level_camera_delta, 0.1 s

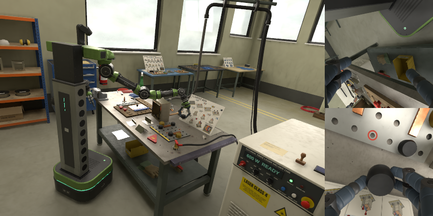R 278 742 1745, -4 100 1, -87 -4 48, 35, tips 0 -25 144, 12 26 146, -12 27 147. L -660 794 1970, 47 69 -55, -4 64 76, 89, tips 0 54 145, 12 -53 147, -12 -53 147. Base. Camera 1617, 4 36 93, 100 -10 0

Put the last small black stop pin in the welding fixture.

R502525427499509497485t500532486i500473490m500472490 L500500500500500500499t500500500i500500500m500500500 B500500500
